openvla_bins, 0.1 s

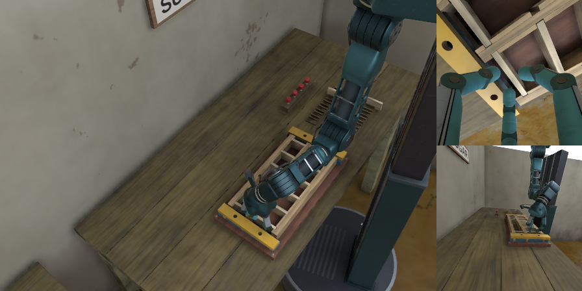R 139 227 1337, 14 57 81, 97 8 -23, 29, tips 0 -23 153, 20 11 153, -20 12 153. Base. Camera 1260, -7 -64 -77

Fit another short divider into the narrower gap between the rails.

126 118 132 128 135 138 50 128 128 128 128 128 128 128 128 128 128 128 128
